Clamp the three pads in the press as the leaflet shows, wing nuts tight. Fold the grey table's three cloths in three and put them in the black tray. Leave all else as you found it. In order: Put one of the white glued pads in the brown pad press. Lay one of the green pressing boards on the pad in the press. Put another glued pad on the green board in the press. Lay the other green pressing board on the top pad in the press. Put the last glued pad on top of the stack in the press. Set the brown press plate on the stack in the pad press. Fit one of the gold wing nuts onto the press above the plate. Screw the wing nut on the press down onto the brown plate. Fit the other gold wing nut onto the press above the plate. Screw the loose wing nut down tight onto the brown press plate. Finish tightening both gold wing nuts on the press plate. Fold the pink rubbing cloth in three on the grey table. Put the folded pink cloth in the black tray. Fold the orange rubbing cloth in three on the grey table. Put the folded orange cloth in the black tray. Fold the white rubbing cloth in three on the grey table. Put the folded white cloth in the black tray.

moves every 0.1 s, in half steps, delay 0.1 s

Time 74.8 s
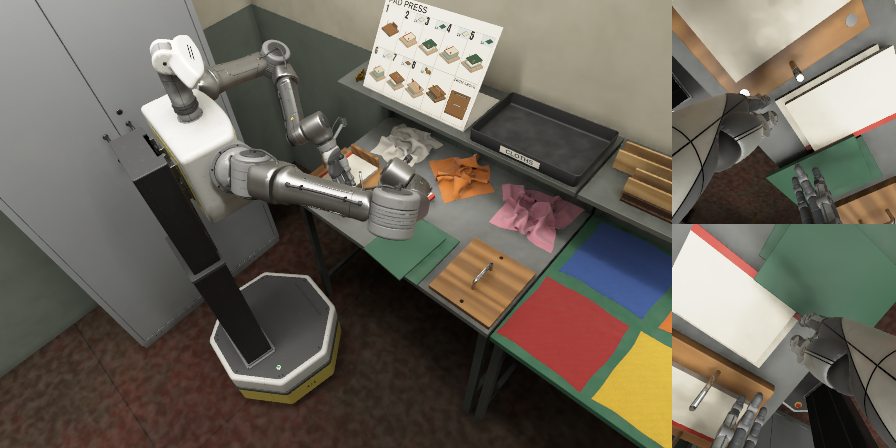C550 R492777507440544566527590465021t530604601i529655605m506628633r481656605e499687408 L483775520568531433527405483019t530395601i529348608m506372633r481344605e417713619

R565504426493500495500e479486468 L563500427500502500500
R563510427493500495500e484490477 L561502429
R561518429495502495500e487496482 L560508433
R553528436495502495500e493504491 L553514440
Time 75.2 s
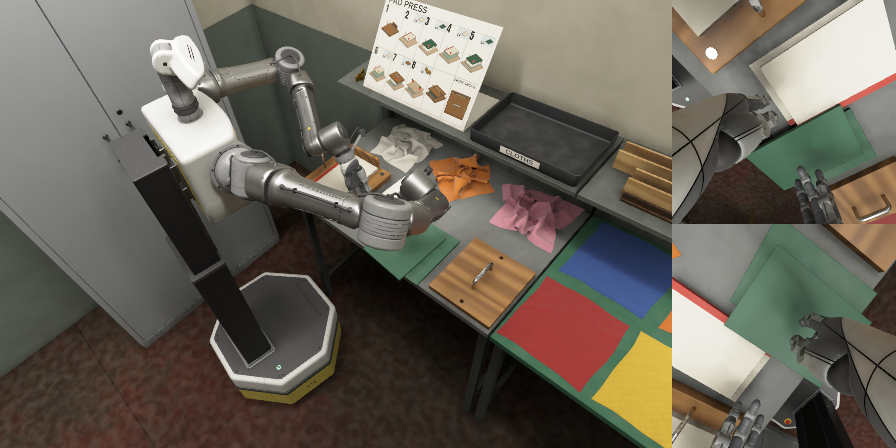C550 R506780492442549565530587461021t530604601i529655605m506628633r481656605e495685402 L497776505567531433528405483019t530395601i529348608m506372633r481344605e429713604

R544534446497500495500 L545520447
R531542461497500495500 L536528457
R523544471 L526534468
R510544488 L513538482
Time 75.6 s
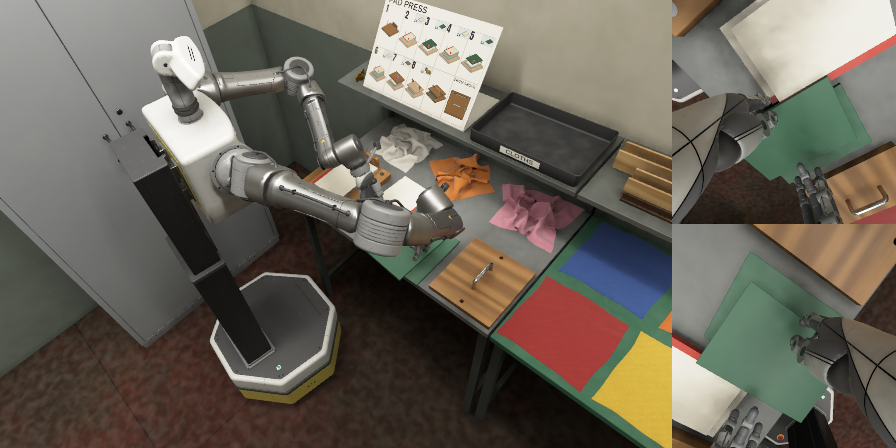C550 R515788481443552564532585459021t530604601i529655605m506628633r481656605e495688401 L507781494567531433528405483019t530395601i529348608m506372633r481344605e435716591

R500538498 L503536494
R496522501 L498522502
hold
Rm500506499
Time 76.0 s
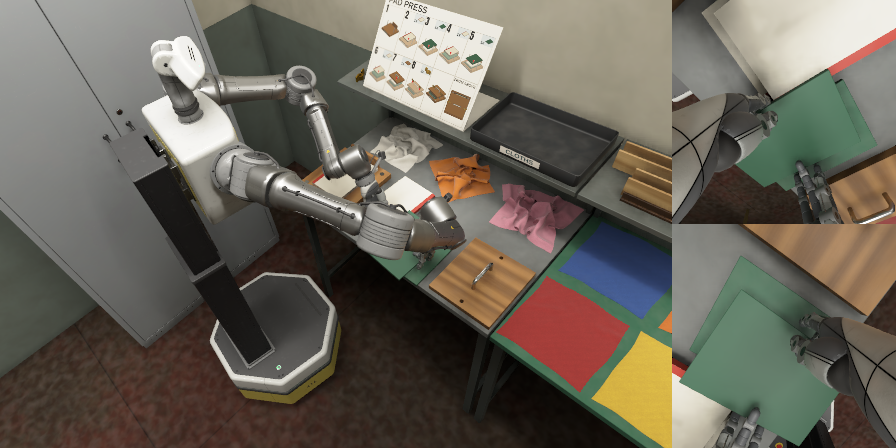C550 R517794480444553564533585458019t530604601i529655605m506624634r481656605e496691402 L508787492567531433528405483019t530395601i529348608m506372633r481344605e435720589

R496500501500500500500m500508498
Rm500509497
Rm499512496
Rm499514495
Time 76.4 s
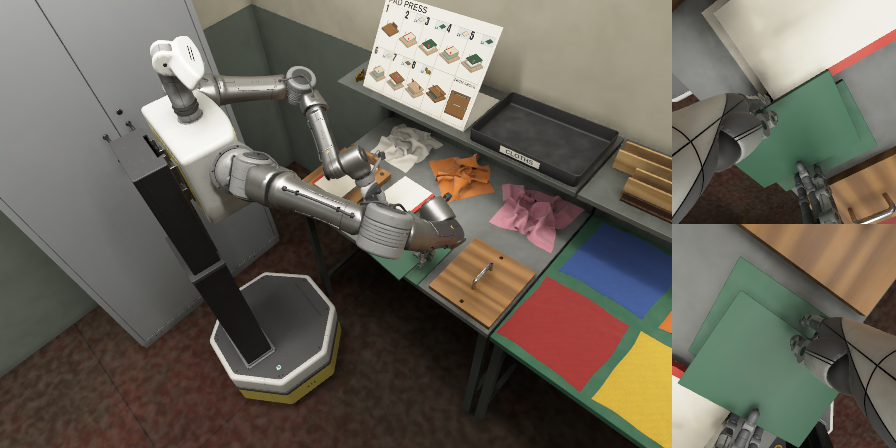C550 R517794480444553563533584458019t530604601i529655605m506625634r481656605e496691403 L508787492567531433528405483019t530395601i529348608m506372633r481344605e435720589

Rm499514494 L498498502
hold
Rm500514494 L498498502
hold
Rm500513495
Rm500512495
R498500498504500503500 L498498498
R501498494511500508500m501511496 L503498494
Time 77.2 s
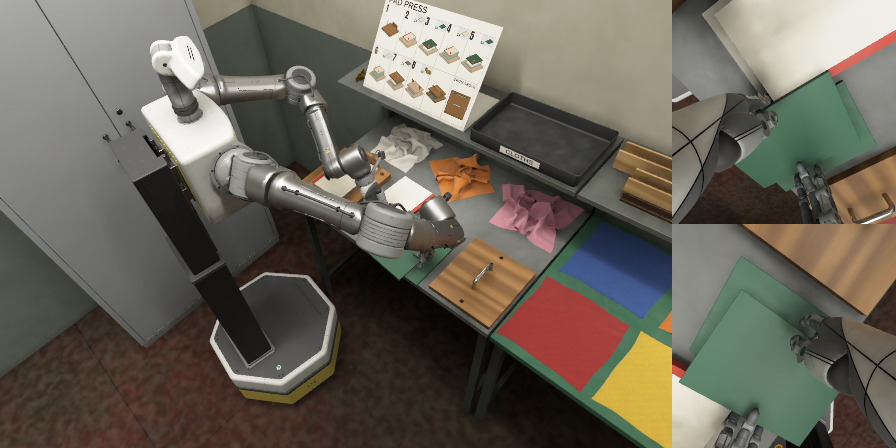C550 R517794480444553564532585458020t530604601i529655605m506626632r481656605e496691403 L508787493567531433527405483019t530395601i529348608m506372633r481344605e435720589

R504494490516500515500m501510497 L505498493
R506492489519500517500m501507498 L506498491
R503490492521500518500m500505499 L508498491
R500492498521500518500m500503500 L508498489
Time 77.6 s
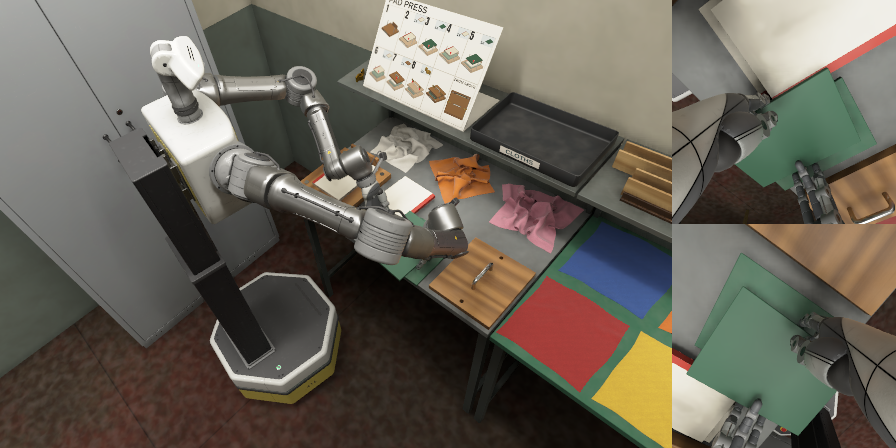C550 R518792478439539569524592468023t530604601i529655604m507632631r481656605e495694400 L510787491567532433528406483020t530395601i529346607m506372633r481343604e436719587

R496494501521500518500m499498503 L506498489
R493494505521500518500m499496502r500498503 L506498489
R491496507518500515500i501497504m500496501 L506498491r499502503
R488500508514500513500i501495506r500495506 Lr499503504
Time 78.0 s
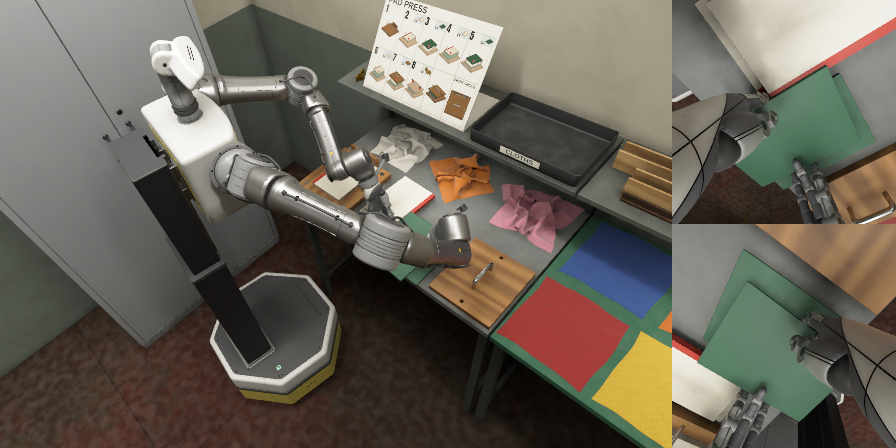C550 R519789477436528572516596476023t530604601i528658600m506629633r481660601e494697400 L511787490566534433529406481021t530395601i529344604m506372633r482340601e437718585

Rr500494508 L503498494i499501501
Ri500495506
Ri500497504r500497504
R488500508512500510500 L501496494
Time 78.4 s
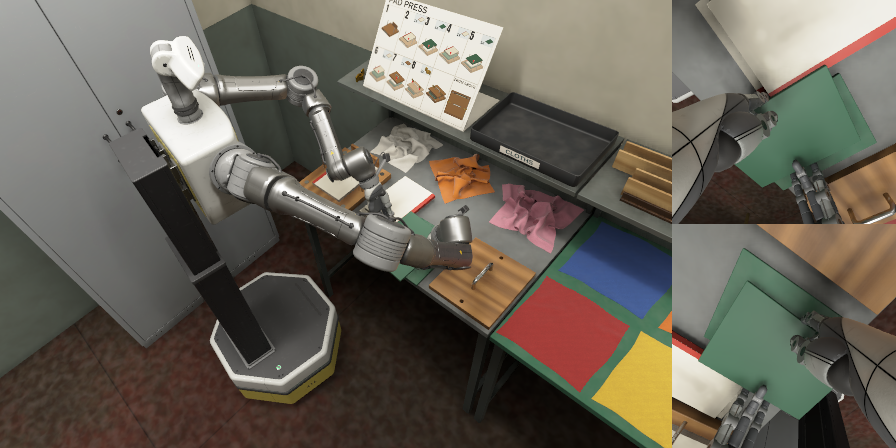C550 R519789477436528572516596477023t530604601i529658601m506628633r481660602e494697400 L511787490566534433529406481021t530395601i529344604m506372633r482340601e438717585

R493494503518500515500r500497503 L501490494
R498488498523502520500r500496504 L503484494
R503484494527502523500i500496505r499496505 L503482496e495510503
R504478490529502523500 L501480496
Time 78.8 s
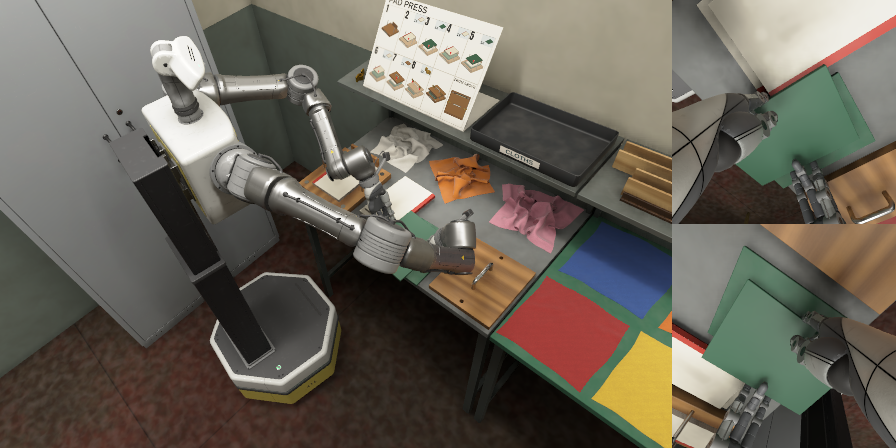C550 R521787475434516574508599485024t530604601i529660599m506628633r481661599e494700400 L511785490566534433529406481021t530395601i529344604m506372633r481340601e438716585

R506474489531500523500 L501480496
R506472491529500523500r500495507 L501478494
R503470492525500520500 L501480494
R500468498517500517500 L501482494
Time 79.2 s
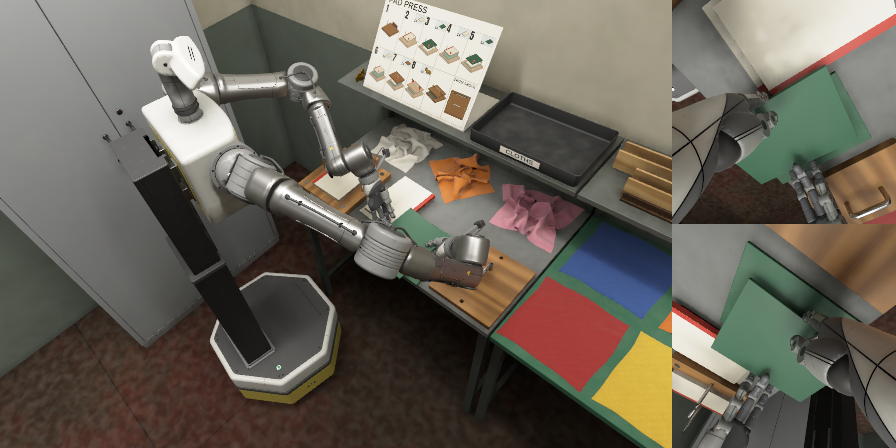C550 R523783472434499575497600499024t530604601i529660598m506628633r481662599e494705400 L511782490566534433529406481021t530395601i529344603m506372633r481340600e438715586

R495468503512500512500 L501482494
R490468509 L501484494r500505506
R490470511 L501484494i500502502r500505506
R490478511
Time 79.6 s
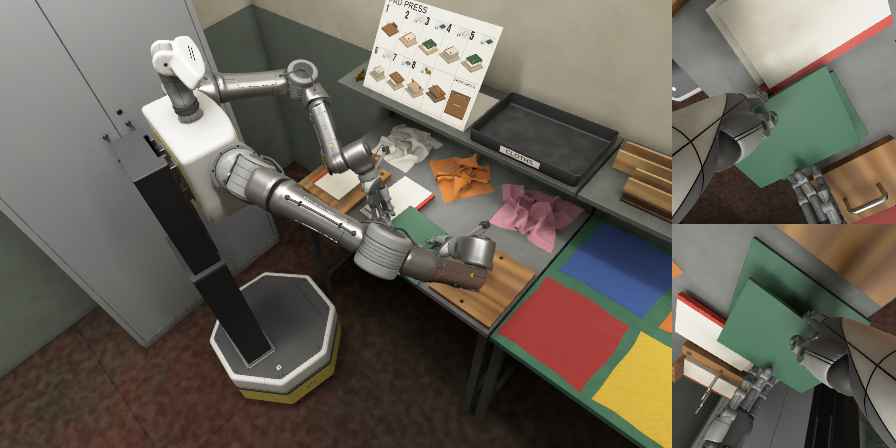C550 R524777471434493575493600503024t530604601i529660598m506628633r481662599e494704400 L511779490566534433529406481022t530395601i529343603m506372633r482339600e438712586

R490486509 L503492492
hold
hold
L501496494
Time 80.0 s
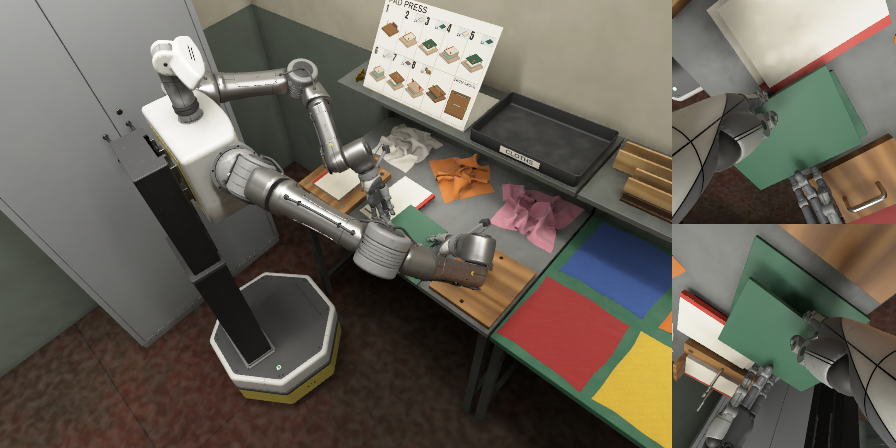C550 R524776471434493575493600503024t530604601i529660598m506628633r481662599e494703399 L511779490566535433529406481022t530395601i529343603m506372633r482339600e438712586

R484494510 L495496495
R474492512507498505500 L487496496
R463490512e502498500 L474496496495496495500
R455490513507496505500 L466496496495494495500
R447488515 L456496497493494495500
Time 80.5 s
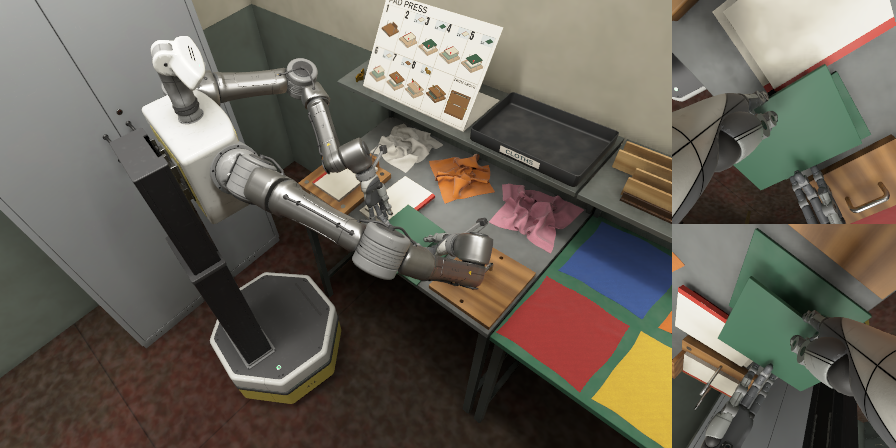C550 R521775471433493574493600503024t530604601i529660598m506628633r481661599e493700398 L507779490567535434530406481022t530395601i529343603m506372633r482339600e437713589

R440488520507496507500 L449496500493494495500
R435488526507496507500 L444496505493494495500
R434488531507496505500r501494507 L445496511495494495500i499502502
R435490538507496505500 L448496520e472536536
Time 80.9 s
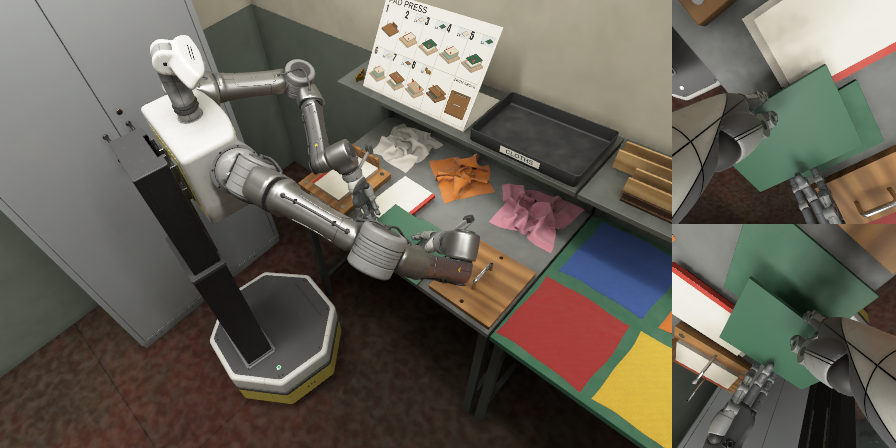C550 R510774474431493572493600503024t530604601i528660598m506628633r481662599e490697395 L496779492569534436530406482022t530395601i529343603m506372633r482339599e433717595

R440492545 L453496527e467536541
R443494549 L456496531493498495500e464532545
R445494552 L458496535
R445494552 L459496538
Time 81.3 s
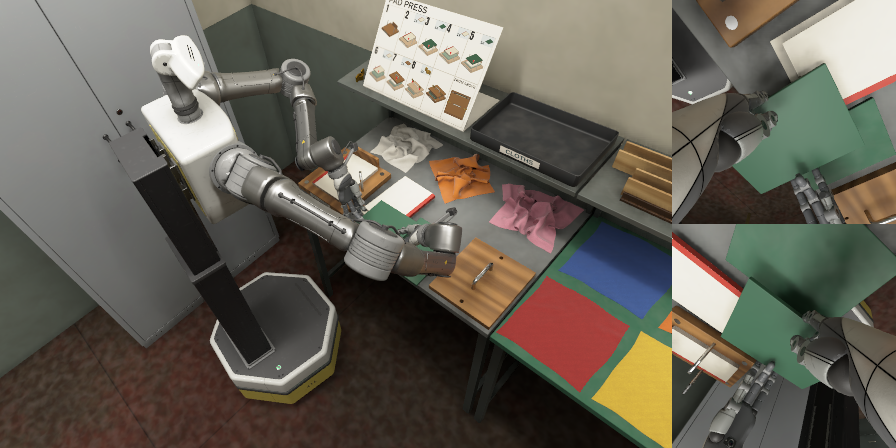C550 R500773481430493571493600503024t530604601i529660598m506628633r481661599e490696394 L486779499570535437530406482022t530395601i529343602m506372633r482339599e427719604

R444494553505500507500 L461496538
R444494553 L459496538
R446494554 L461496538
R447494552e513518516 L461496538
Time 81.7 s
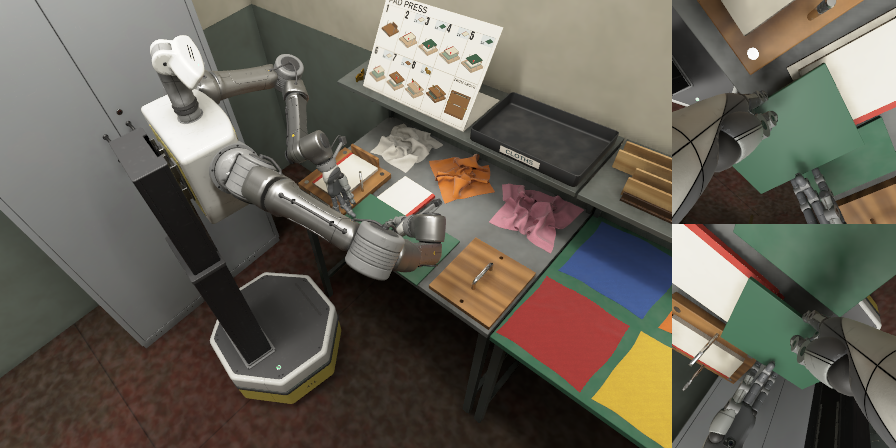C550 R491773490429494571493600502024t530604601i529660598m506628633r481661599e491697395 L477779508570535437530406482022t530395601i529343602m506372633r482339599e420719614

R447494552 L461496538
R444494553 L459496540
R444494553 L459496540e444522543
R445494552r500495507 L459496538
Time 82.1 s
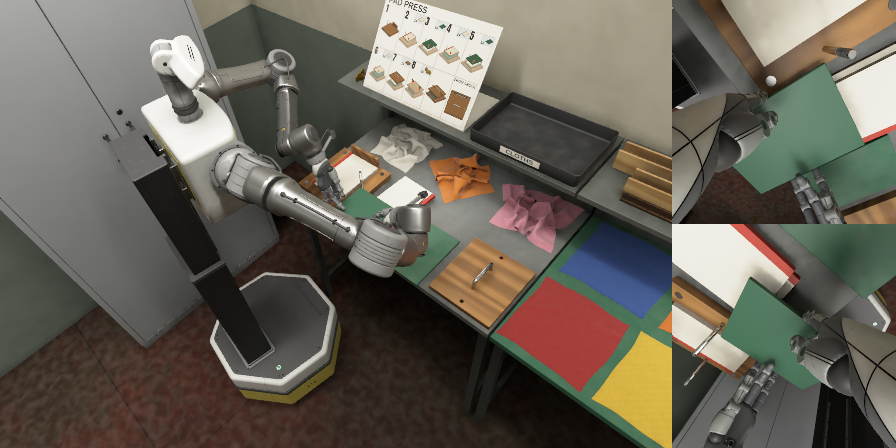C550 R483773500429494570493600502024t530604601i529660598m506628633r481661599e493699398 L468779517570535437530406482022t530395601i529343602m506372633r482339599e411719623

R445494552 L461496538
R445494552 L461496538
R447494552 L461498538
R445494552 L459498540
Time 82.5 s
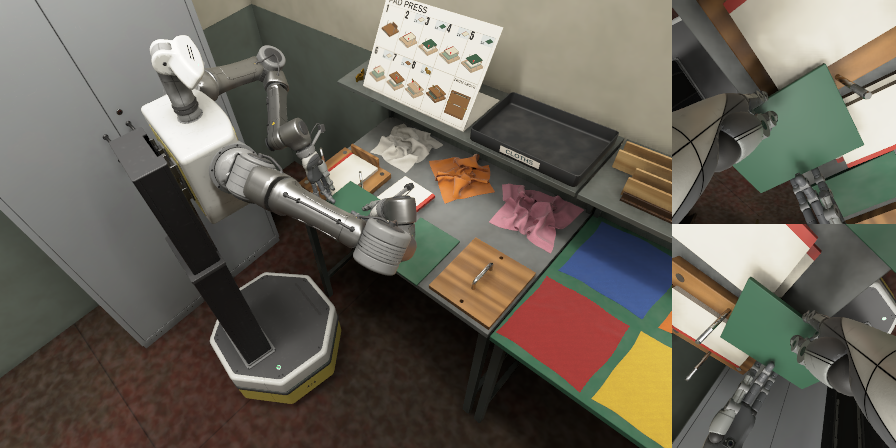C550 R475773508430494571493600502024t530604601i529660598m506628633r481662599e494702400 L460778525570534437530406482022t530395601i529343602m506372633r482339599e404719629

R444494553 L459496540
R444494553i500495507e517532531 L459496538
R447494552e518530536 L459498538
R447494552e518534539 L461496538
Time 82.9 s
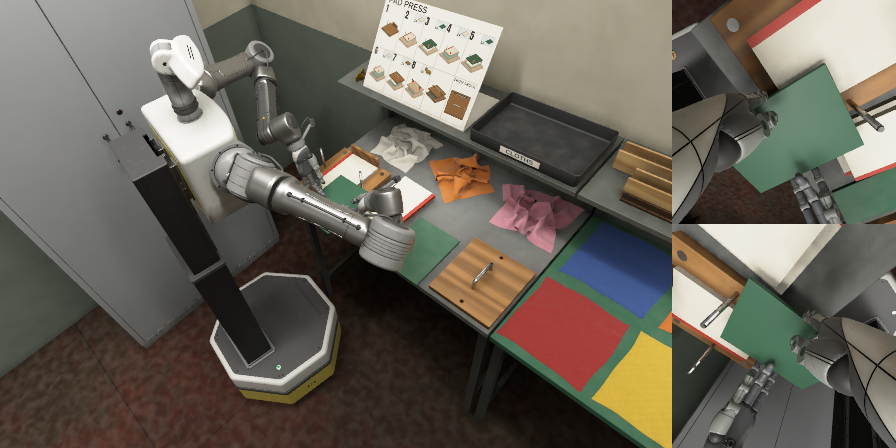C550 R466773517429493571493600502024t530604601i529660598m506628633r481662599e498705406 L451779534570534437530406482022t530395601i529343602m506372633r482339599e392717637

R445494552r501494507e516538539 L461496538e459452530
R448494554e517538541 L463496540e478420523
R458494558e518538548 L470496544e468430521
R471494562e518538552 L486498548e452456522
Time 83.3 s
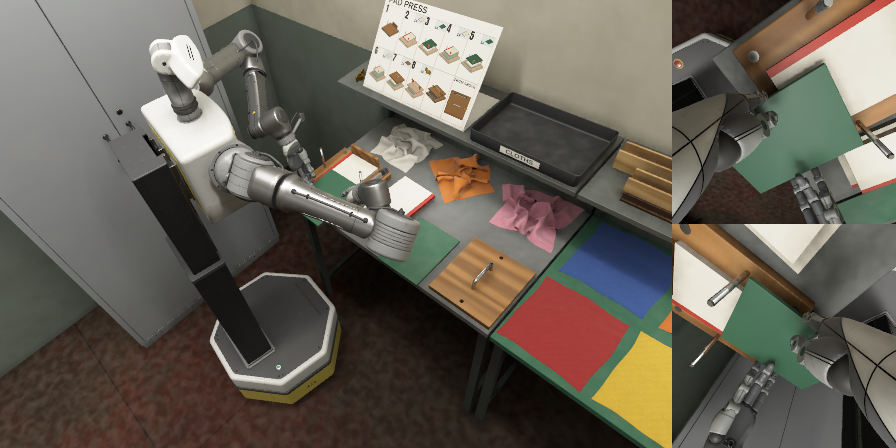C550 R457774527429493571493600502024t530604601i529660598m506628633r481661599e503710416 L442779545570534437530406482022t530395601i529343602m506372633r482339599e382703643

R489496563e516536551 L504498551e452468518
R506498560e512534547 L522500548e466472510
R519498554e507532540 L535500542e485478508
R525498547e505528531 L541500533e493484503
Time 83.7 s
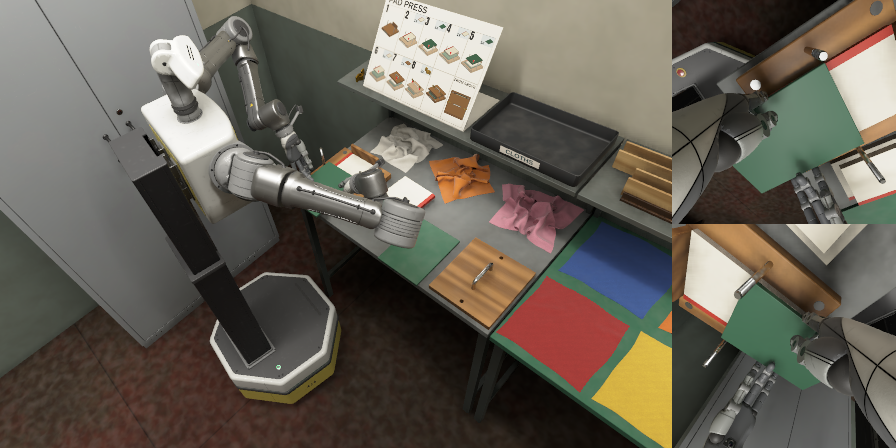C550 R458774539429494570493600502024t530604601i529660599m506628633r481661599e506712426 L443779556570534437530406483022t530395601i529343602m506372633r482339599e377694646

R526496541r500495507e504526527 L540498527e500488500
R520496536e502526525 L535498522e500494500
R515496531e500528522 L529498519e502498500
R509496528e499526518 L524498514e498500500
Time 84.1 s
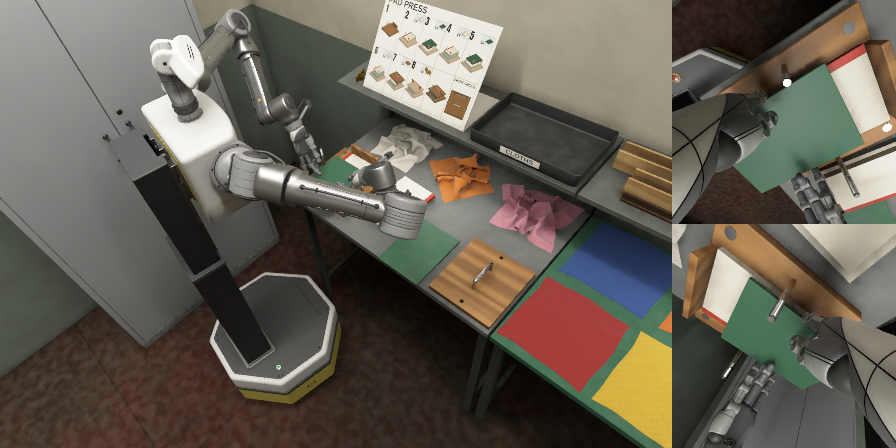C550 R464775545429494570493600502024t530604601i529660599m506628633r481661599e508713431 L449780563570534437530406483022t530395601i529343602m506372633r482339599e378690645

R506496523e498526514 L522498512e500504500
R501494518e496526510 L517496505e496510499
R496494512e497522506 Le496514501
hold
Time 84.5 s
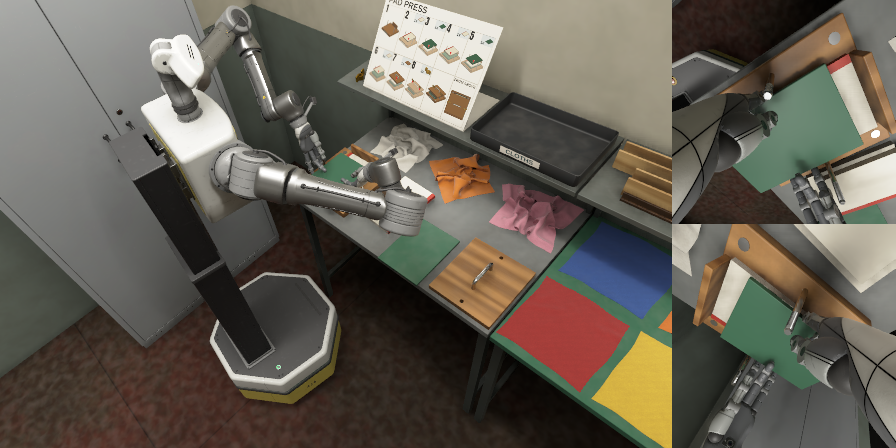C550 R468775549429494571493600502024t530604601i529660599m506628633r481661599e508714434 L453780566570534437530406483022t530395601i529343602m506372633r482339599e379688645

L503496492
hold
R489496506 L503498492
R489500506 L503502492
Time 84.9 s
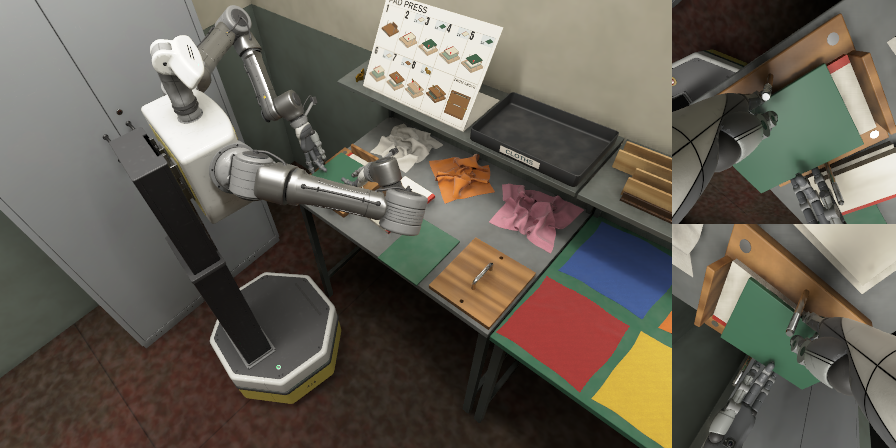C550 R468775549430494571493600502024t530604601i529660599m506628633r481661599e508714434 L453780566570534437530406483022t530395601i529343602m506372633r482339599e379688645

R489504504 L503506492
R489504504 L503506492
R489504504507502505500 L503506492495500495500
R489502504 L503506492
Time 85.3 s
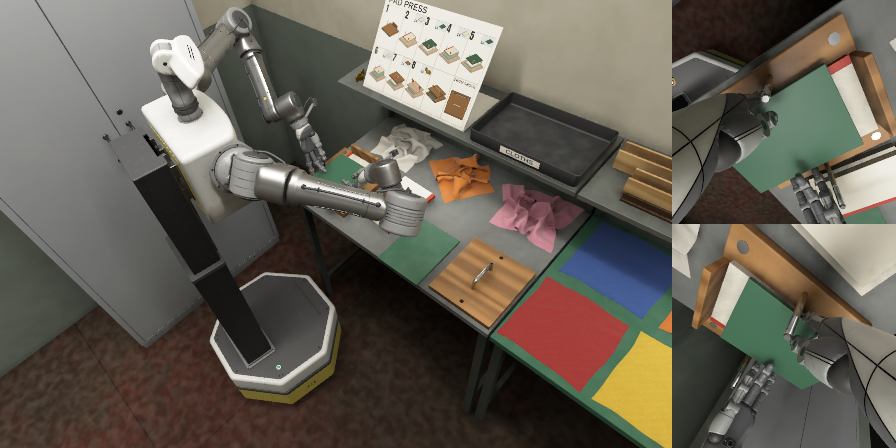C550 R468777549430493571493600503024t530604601i529660599m506628633r481661599e508715434 L453782566570534437530406483022t530395601i529343602m506372633r482339599e379689645

R489500504
hold
L505496493
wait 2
R497500495503500505500 L492496501
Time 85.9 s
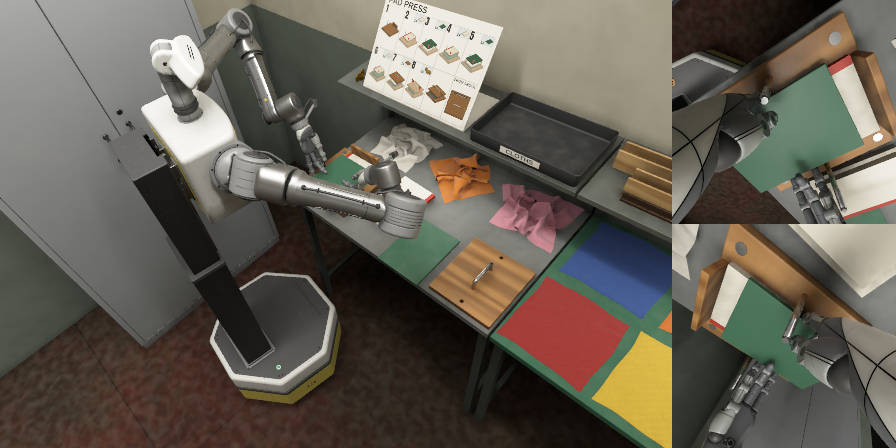C550 R468778548430493571493600503024t530604601i529660599m506628633r481661599e508716433 L453783566569534437530406483022t530395601i529343602m506372633r482339599e380690645

R501504484502500502500 L481498507
R488506474496502497500i500496504 L467498503i500501501
R473506467493502493500r500499501 L457500491r499501501
R459502467489500490500 L453500478
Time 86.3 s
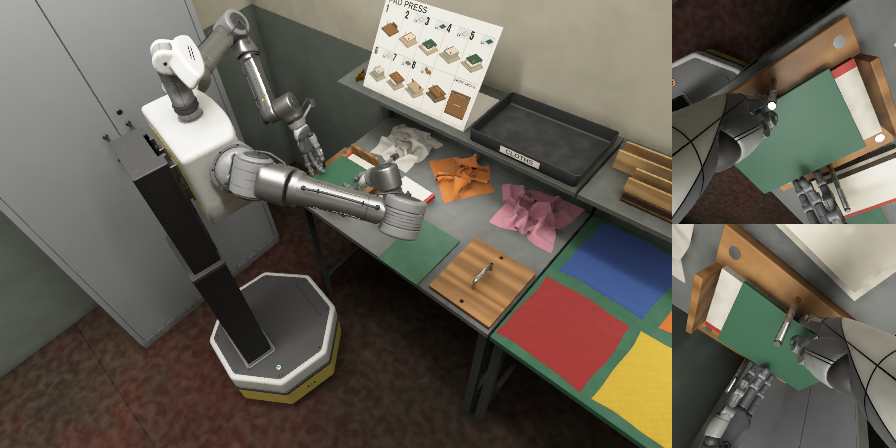C550 R467779545430496572495600500021t530604601i529654605m507628633r481656606e508714431 L449783567570532436529406484019t530395601i528348608m506372633r482344606e373693647

R448502469486498487500 L453500466
R446502471486498487500 L456498458
R446502471486500487500e518436539 L456500458
R444502470486500486500e520426560 L457500456
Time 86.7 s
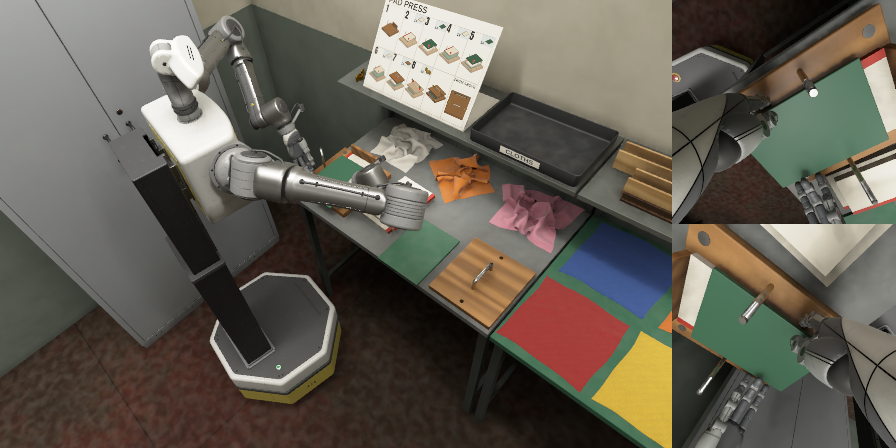C550 R457781538431509571504600491021t530604601i529655604m507628633r481657605e510703434 L440783560570531436528405484019t530395601i529348608m506372633r481344605e369700648

R444502472486498486500e519422578 L455498456e500530498
R443502474484498487500e516420598 L456498458e534500492
R445500475484498487500 L460498459e574470482
R451502480488498488500 L467500458e591466475
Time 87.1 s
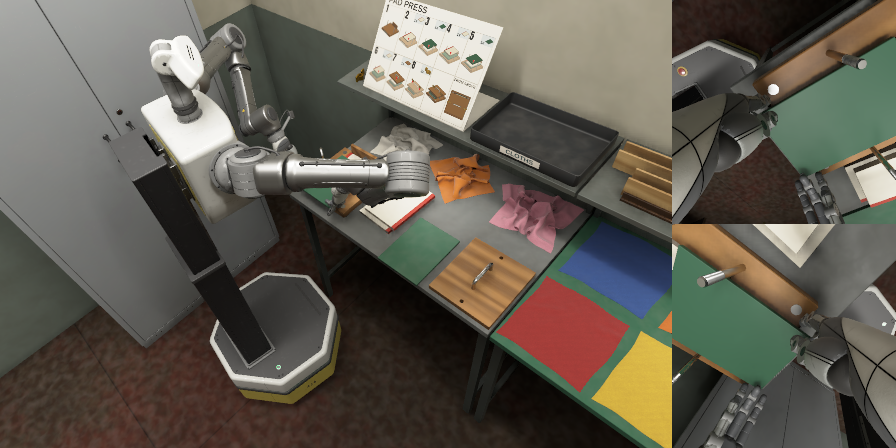C550 R447782533432520570512598483021t530604601i529655604m507628633r481657605e513691447 L432783552571531437528405485019t530395601i529348608m506372633r481344605e371703647

R455502488489498490500 L476500460e592472469
R461502502491498492500 L494500464e576484470
R465500512 L509500469e557494475
R473500518 L516502474
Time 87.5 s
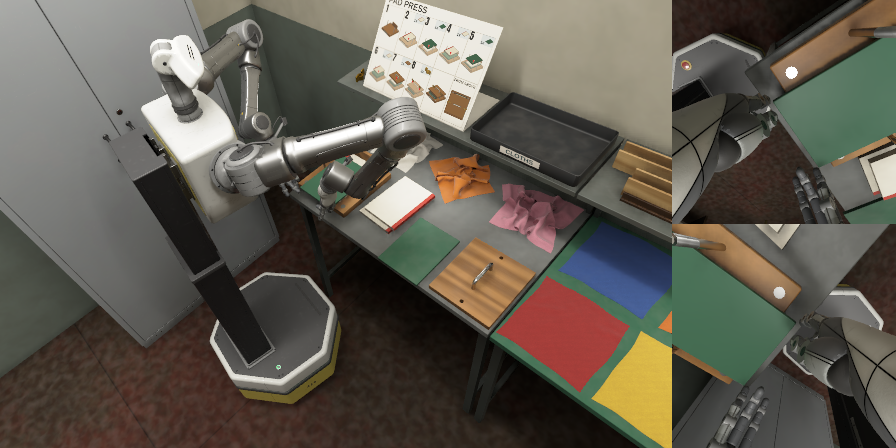C550 R439783531433530568519595476021t530604601i529655604m507628633r481657605e511677474 L428783544571531436528405485019t530395601i529348608m506372633r481344605e388698641

R479500517e493506531 L515500480
R488500508 L510498488
hold
R496498499
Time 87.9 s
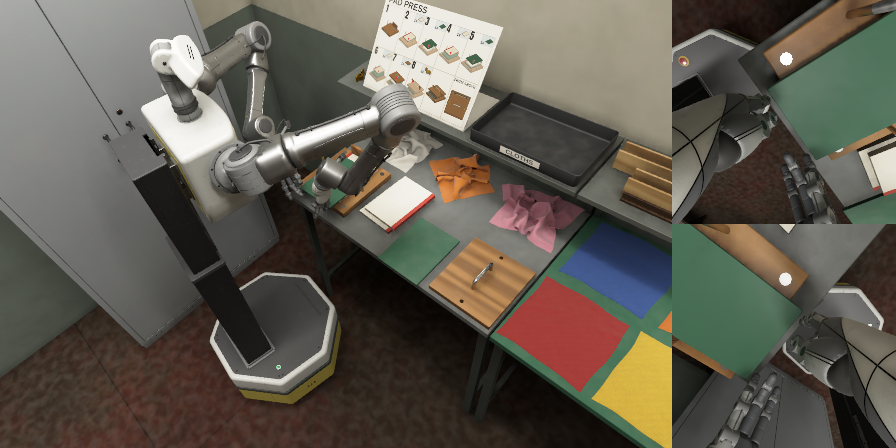C550 R435783534433531568519595476021t530604601i529655604m507628633r481657605e509677483 L431783540570531436528405485019t530395601i529348608m506372633r481344605e395699638

hold
hold
L498500500
hold
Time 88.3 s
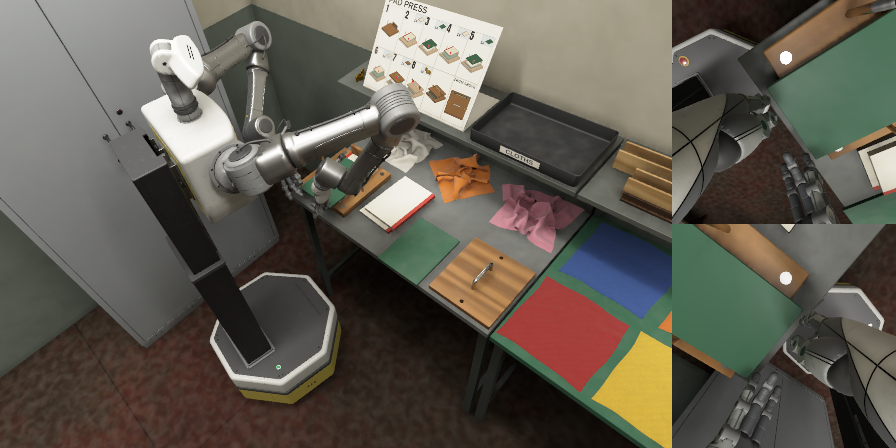C550 R434783534433531568519595476021t530604601i529655604m507628633r481657605e509677484 L431783540570531436528405485019t530395601i529348608m506372633r481344605e395699638

L498500498
L498502498
hold
hold
hold
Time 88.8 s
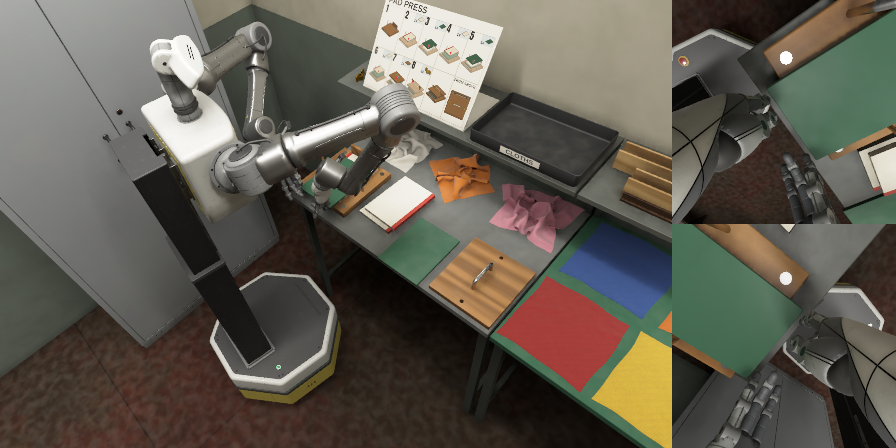C550 R434783534433531568519595476021t530604601i529655604m507628633r481657605e509677484 L431783540570531436528405485019t530395601i529348608m506372633r481344605e395699638

R505498505 L505498505
R511498510 L511498510
R514498514 L514498514
R516498515 L516498515
R517498517 L517498517
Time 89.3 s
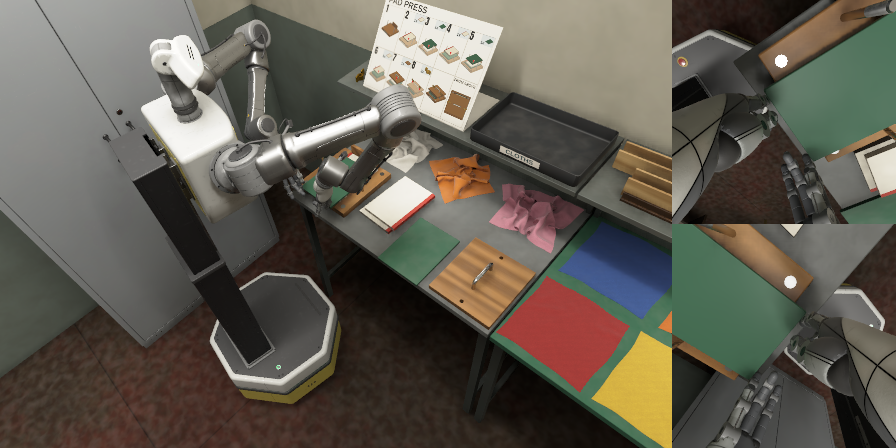C550 R437783536433531568519595476021t530604601i528655604m507628633r481657605e510677481 L433783543570531436528405485019t530395601i528348608m506372633r481344605e394697639

R517500517 L517498517
R514500514 L516498515
R512498512 L514498513
R510498512 L512498512
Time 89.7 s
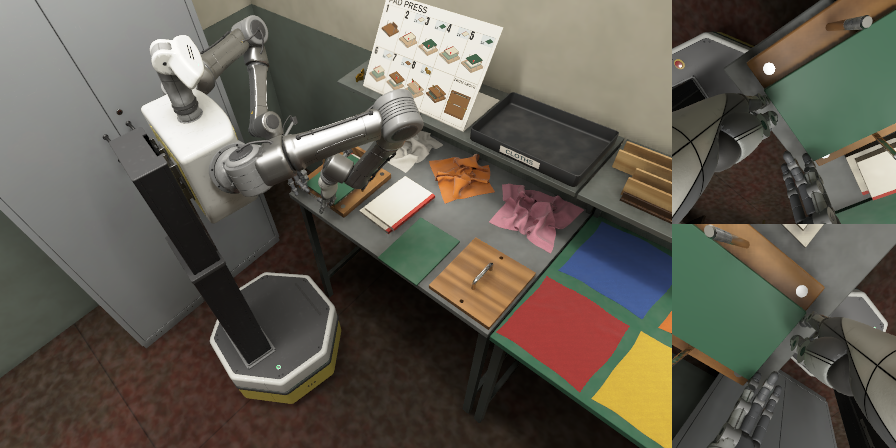C550 R440783540433531568519595475021t530604601i528655604m507628633r481657605e511678478 L437783546570531436528405485019t530395601i528348608m506372633r481344605e393693640

R511500510 L509498510
R509500508 L507500507
R505498507 L507500507
hold
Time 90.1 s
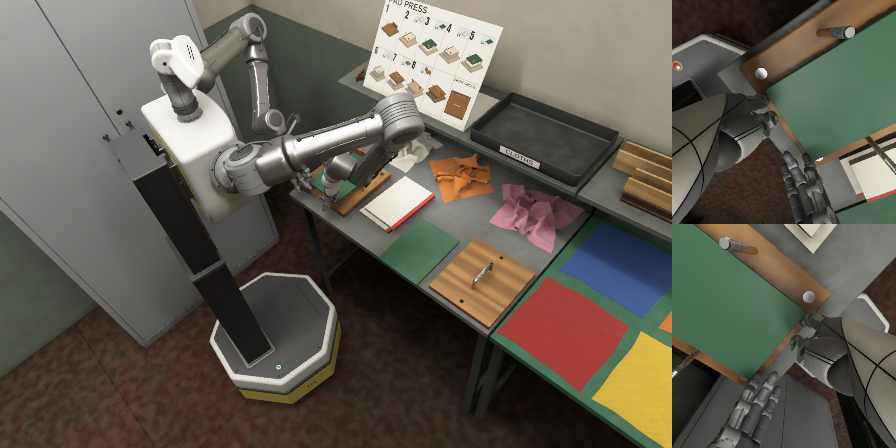C550 R443783542433531568519595475021t530604601i528655604m507628633r481657605e511679476 L439783548570531436528405485019t530395601i528348608m506372633r481344605e392692640

R500498502
hold
hold
R485490481 L495496495
R474478459 L487492492
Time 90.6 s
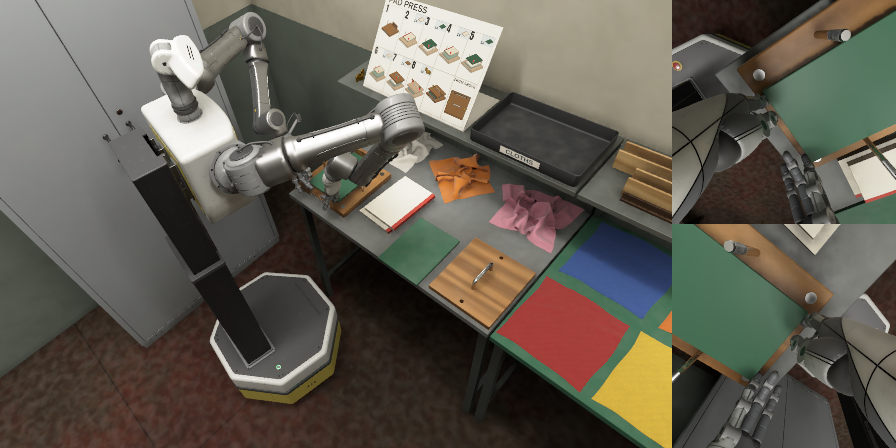C550 R443783542433531568519595475021t530604601i527655604m507628633r481657605e511678476 L440783549571531436529405485019t530395601i527348608m506372633r481344605e392692640

R472468438 L482490487
R484466428 L481488483
R517470426 L479488480
R551474427 L479488480
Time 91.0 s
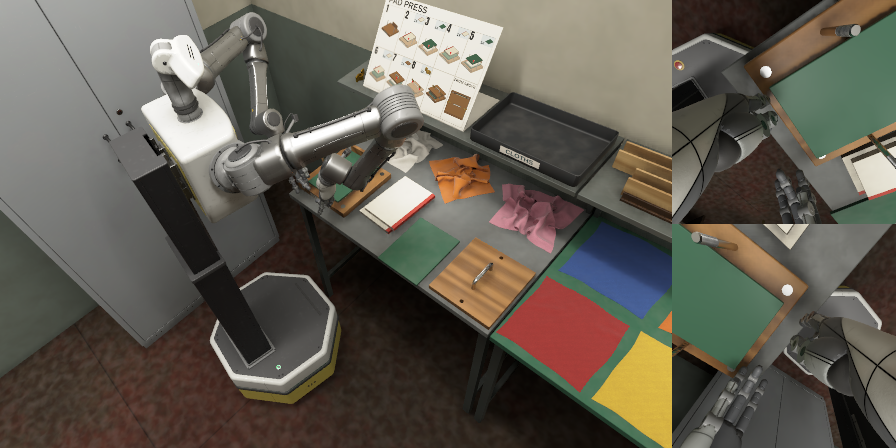C550 R439777530434531568520595475021t530604601i529655604m507628633r481657605e511670468 L436781546570531436528405485019t530395601i529348608m506372633r481344605e393692640

R573478429 L477486480
R579480430e472536280 L479484482e520484489
R580480432e454544291 L478482488e543454473
R580480432e440538326 L479482494e559434465
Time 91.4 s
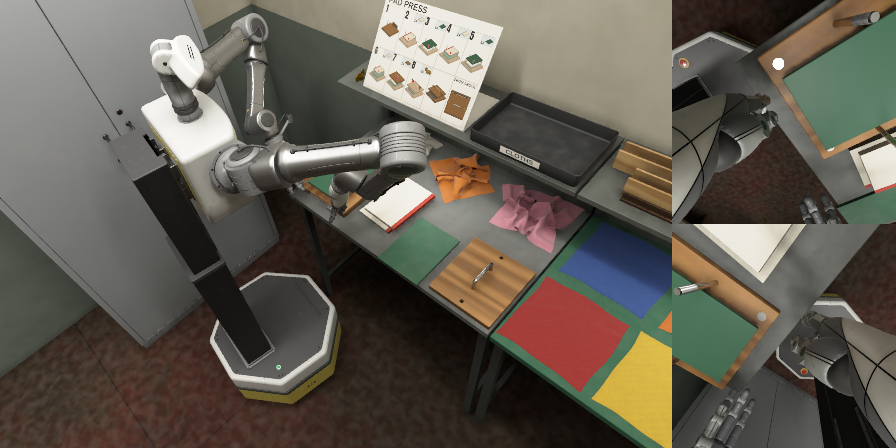C550 R454772515433531568519595475021t530604601i529655604m507628633r481657605e506675425 L432779543571531436528405485019t530395601i529348608m506372633r481344605e397689637

R580480432 L483484503e537442474
R577482438500502502500 L490488511e507462493
R571484453497510506500 L494492511e496478501
R560490470495516507500 Le496492501
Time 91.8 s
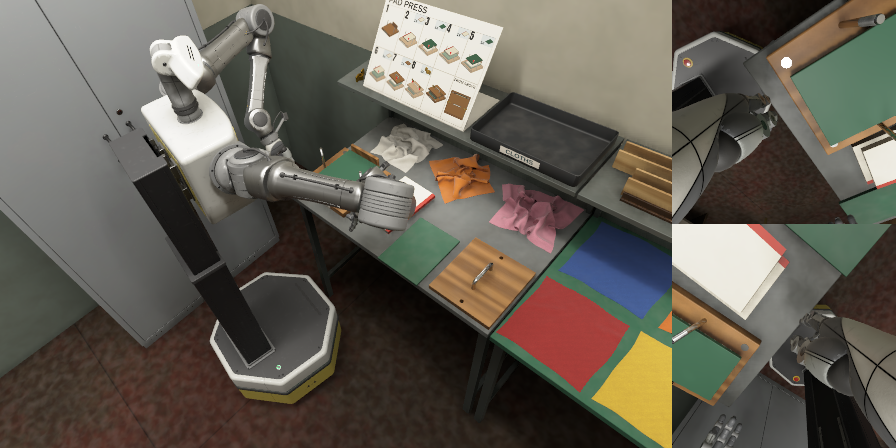C550 R471769502434531568518595474021t530604601i529655604m507628633r481657605e495675404 L430776544571531436528405485019t530395601i529348608m506372633r481344605e401680634

R537496484495512505500
R513498494
hold
R496498501500500500500
